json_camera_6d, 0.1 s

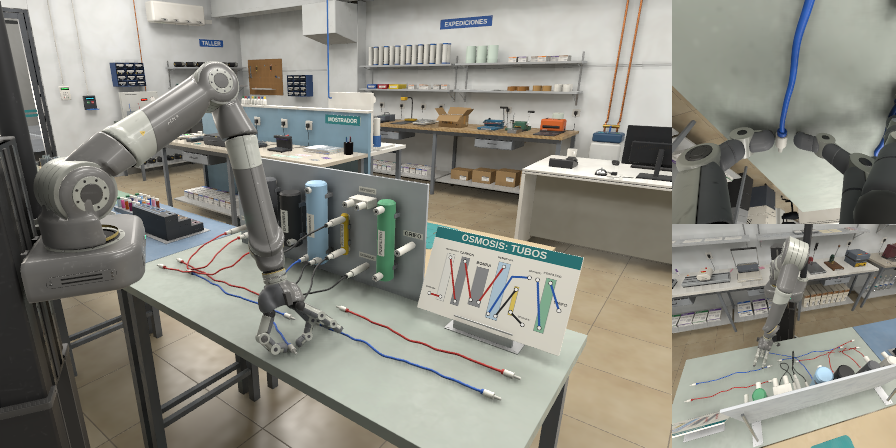R -111 315 1166, 23 97 6, 85 -23 47, 23, tips 0 -24 157, 30 126 155, 0 22 160, -30 124 157. Base. Camera 670, -1 -95 -31
{"arm": {"position": [-0.111, 0.315, 1.166], "rotation": [-0.468, 0.054, 0.882, 0.853, -0.233, 0.467], "gripper": 0.023, "thumb": [0.000, -0.024, 0.157], "index": [0.030, 0.126, 0.155], "middle": [0.000, 0.022, 0.160], "ring": [-0.030, 0.124, 0.157]}, "base": [0.000, 0.000, 0.000]}

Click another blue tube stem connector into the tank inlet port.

{"arm": {"position": [-0.111, 0.317, 1.166], "rotation": [-0.471, 0.057, 0.880, 0.852, -0.227, 0.471], "gripper": 0.017, "thumb": [0.000, -0.020, 0.158], "index": [0.030, 0.123, 0.158], "middle": [0.000, 0.017, 0.160], "ring": [-0.030, 0.124, 0.157]}, "base": [0.000, 0.000, 0.000]}
